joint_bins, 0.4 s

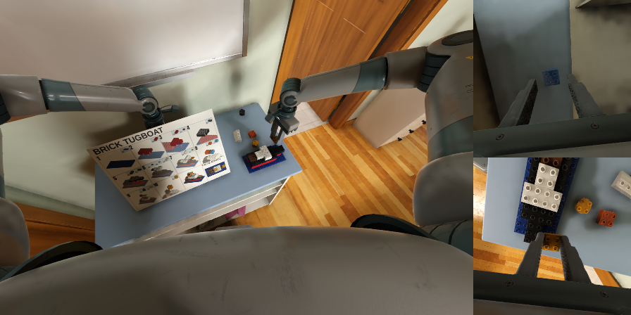R joints 89 39 -119 107 79 -62 -44, 558 -222 83, 1 0 -100, 91 42 1, 31. L joints 88 40 -121 97 83 -58 -8, 594 269 52, 0 0 -100, -92 -39 0, 56. Torso joints 770. Base. Head -5 61. Camera 122 -6 717, 49 -4 -87, -9 -100 0

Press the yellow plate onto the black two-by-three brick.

124 137 127 139 119 129 151 41 128 128 128 128 128 128 128 111 128 128 128 128 128 128
